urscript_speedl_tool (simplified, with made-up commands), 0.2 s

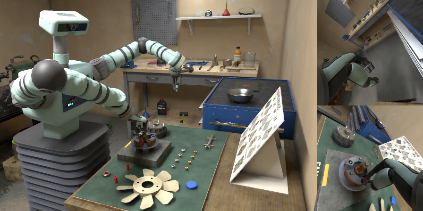R -93 465 981, 0 100 0, 92 0 39, 1, tips 13 30 104, 13 49 105, 6 38 53. L 84 390 1416, 0 100 0, 11 0 -99, 24, tips 12 -21 105, 20 -57 105, 6 -57 105. Base. Camera 583, -1 32 95, 100 4 0

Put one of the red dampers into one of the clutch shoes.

right: speedl(in_tool([0.004, 0.002, 0.032, 0.00, 0.00, 0.00]), a=5)
right: rq_move(255)
right: set_thumb([0.000, 0.000, 0.000])
right: set_index([0.000, 0.000, 0.000])
right: set_middle([0.000, 0.000, 0.000])
left: speedl(in_tool([0.000, 0.000, 0.000, 0.00, 0.00, 0.00]), a=5)
left: rq_move(181)
left: set_thumb([0.000, 0.000, 0.000])
left: set_index([0.000, 0.000, 0.000])
left: set_middle([0.000, 0.000, 0.000])
set_base([0.000, 0.000, 0.00])
